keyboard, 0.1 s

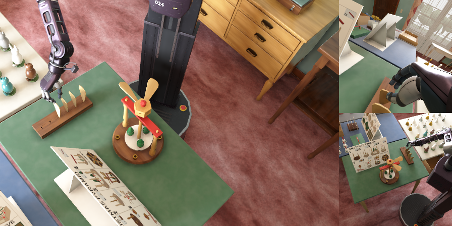R -297 1121 684, 19 96 -22, -74 0 -67, 15, tips 13 26 105, 20 53 106, 6 53 106, -9 34 56, -18 33 50. Base. Camera 1284, 12 86 50, 99 -14 0

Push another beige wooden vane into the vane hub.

> a1 f1
